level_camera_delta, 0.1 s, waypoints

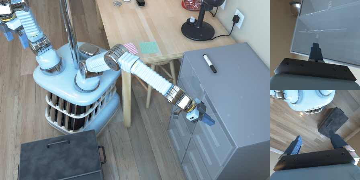R -533 745 936, 0 100 0, 86 0 -52, 94. L 353 944 629, 78 58 -24, 29 0 96, 0. Camera 1708, 1 76 65, 100 -1 0

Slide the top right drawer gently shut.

R500500500500500500500 L508500502500500500500
